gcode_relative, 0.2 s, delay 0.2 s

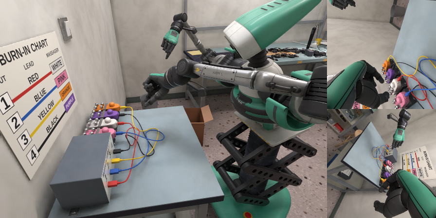R 376 -400 242, 40 -14 -90, 34 94 1, 11, tips 15 28 124, 15 66 126, 7 43 74, -10 40 66, -21 39 59. L 564 -1 180, 72 -7 -69, 9 100 0, 12, tips 15 -28 124, 15 -66 125, 7 -43 74, -10 -40 66, -21 -39 60. Base. Camera 637 606 489, -19 -85 -49, -97 24 -4

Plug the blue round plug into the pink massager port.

M2
